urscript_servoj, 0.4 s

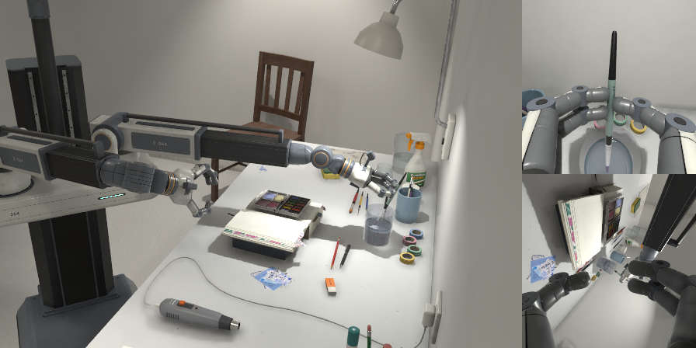R joints -28 98 190 61 -83 -99, 521 326 236, -25 85 -46, -47 31 83, 40, tips 0 -29 129, 12 28 130, -12 28 131. L joints 52 89 256 12 -19 77, 625 872 178, 64 70 -32, 74 -67 0, 3, tips 0 12 130, 12 -7 131, -12 -8 130. Torso joints 506. Camera 1662 -118 872, -80 41 -43, 44 90 3
servoj([-0.4949, 1.7087, 0.190, 1.0650, -1.4532, -1.7238]) # right
rq_move(174) # right
set_thumb([0.000, -0.029, 0.129]) # right
set_index([0.012, 0.028, 0.130]) # right
set_middle([-0.012, 0.028, 0.131]) # right
servoj([0.9026, 1.5612, 0.256, 0.2085, -0.3264, 1.3496]) # left
rq_move(250) # left
set_thumb([0.000, 0.012, 0.130]) # left
set_index([0.012, -0.007, 0.131]) # left
set_middle([-0.012, -0.008, 0.130]) # left
set_torso([0.506])

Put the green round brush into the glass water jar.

rq_move(173) # right
set_thumb([0.000, -0.029, 0.130]) # right
servoj([0.9031, 1.5030, 0.257, 0.2521, -0.2716, 1.3036]) # left
rq_move(255) # left
set_thumb([0.000, 0.007, 0.127]) # left
set_index([0.012, -0.004, 0.129]) # left
set_middle([-0.012, -0.003, 0.128]) # left
